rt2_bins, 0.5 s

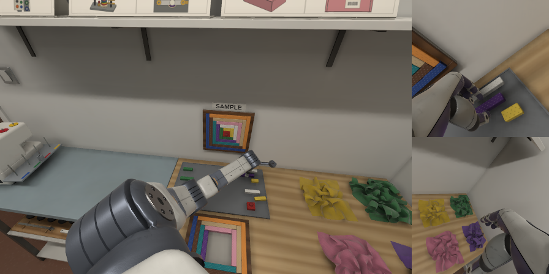R 595 35 522, 0 0 -100, 100 0 0, 96, tips 15 -12 123, 21 106 124, 4 106 125, -13 107 122, -28 104 102. L 620 526 33, 3 3 -100, -63 -77 -4, 13, tips 15 -27 124, 15 -67 125, 7 -44 74, -10 -40 66, -21 -39 59. Base. Camera 95 75 739, 42 70 -58, 86 -52 0

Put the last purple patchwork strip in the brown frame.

0 128 128 128 128 128 128 0 128 128 128 128 128 128 128 128 128 128 128 128 128 128 128 128 128 120 128 128 128 221 128 128 128 128 128 128 128 128 128 128 128 128 128 128 128 128 128 128
